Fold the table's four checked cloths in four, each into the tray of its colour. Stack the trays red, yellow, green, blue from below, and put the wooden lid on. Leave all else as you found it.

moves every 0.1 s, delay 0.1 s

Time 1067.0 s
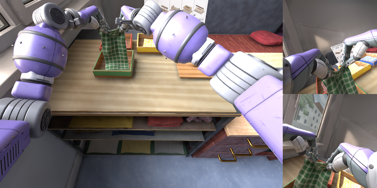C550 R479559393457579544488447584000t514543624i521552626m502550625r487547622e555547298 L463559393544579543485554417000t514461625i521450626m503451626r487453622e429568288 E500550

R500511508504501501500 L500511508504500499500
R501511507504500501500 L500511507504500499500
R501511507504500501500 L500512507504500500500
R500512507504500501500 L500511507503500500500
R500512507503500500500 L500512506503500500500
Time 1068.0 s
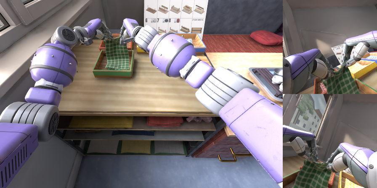C550 R479571400456572554489436576000t514543624i521552626m502550625r487547622e549555296 L463571401546572552486564424000t514461625i521450626m503451626r487453622e433571287 E500550

R500510503502500500500 L500511503
R500508502 L500508502
L500504501501500500500
hold
R500500500501500500500
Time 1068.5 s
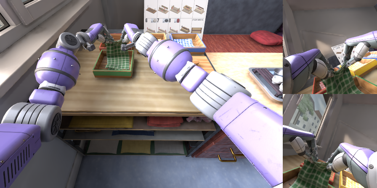C550 R479575402456571555489435575000t514543624i521552626m502550625r487547622e546557295 L463575402546571554486566426000t514461625i521450626m503451626r487453622e434572287 E500550

hold
R500500500
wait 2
R500499500
hold
R500499500
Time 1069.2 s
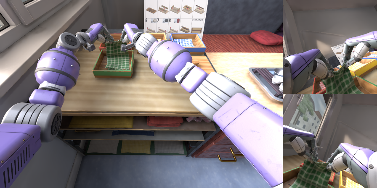C550 R479575402456570556489434575000t514543624i521552626m502550625r487547622e545558295 L463575402546570554486566426000t514461625i521450626m503451626r487453622e434572287 E500550

hold
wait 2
R500502499497501499500 L500502498497499501500
R499504497495502498500e502492502 L500504496495498502500
R498505494492503497500e503490503 L500506494492497503500
R499507493489503496500 L499506492489497504500
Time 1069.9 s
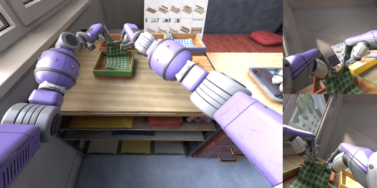C550 R479576401457573554489437577000t514543624i521552626m502550625r487547622e546557296 L463576401544573552486563424000t514461625i521450626m503451626r487453622e434572286 E500550

R499508491488502496500 L498507491488498504500
R498507490488500496500 L498506491488500504500
R498507490487499496500 L499506490488501504500
R498506490488498496500 L499506490488501504500
R498507489491499497500 L500508490491501503500
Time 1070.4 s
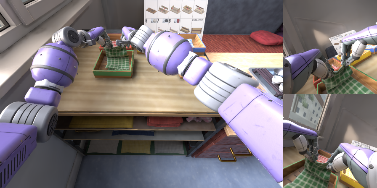C550 R479580397463583541488452587000t514543624i521553626m502550625r487547622e547551298 L462580397538584539485548413000t514461625i521450626m503451626r487453622e432571287 E500550

R499508490495499498500 L500507490495501502500
R500508490497499498500 L499508490497501502500
R499509490498499498500 L499509490498501502500
R499510490 L500510490499501502500
R499510491499499499500 L500510490499501502500
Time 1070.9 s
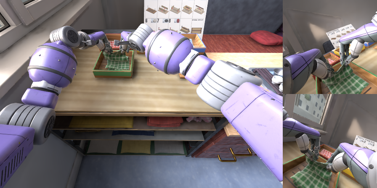C550 R478584391466589530484464592000t514544624i522553626m502550625r487547622e548551298 L462584391535589529481536409000t514461625i521450626m503451627r487453622e430572285 E500550

R500509491499499498500 L500510491499501501500
R499510491498499498500 L499510492499501501500
R500511493 L499511493498501501500
R500512494498500500500 L500511494498500501500
R500512495498500500500 L500512494498500500500
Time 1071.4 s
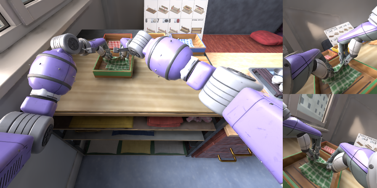C550 R478590386468591527482466592000t514544624i522553626m502550625r487547622e550555296 L461590386533591526479534408000t514461625i521450626m503451627r487453622e429576282 E500550

R500512495498500499500 L500513494498500500500
R500510496498500499500 L500510496
R500507497 L500507498499500501500
L500505499
R501502500
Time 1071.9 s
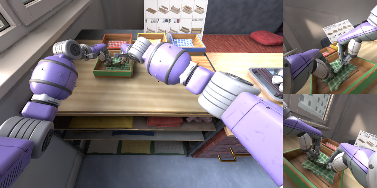C550 R477595384469592524482469593000t514544624i522553626m502550625r487547622e550557296 L461595384532592524479531407000t514461625i521449626m503451627r487453622e428578280 E500550

R501501500
hold
R500500500
hold
hold
R500497500 L500497500
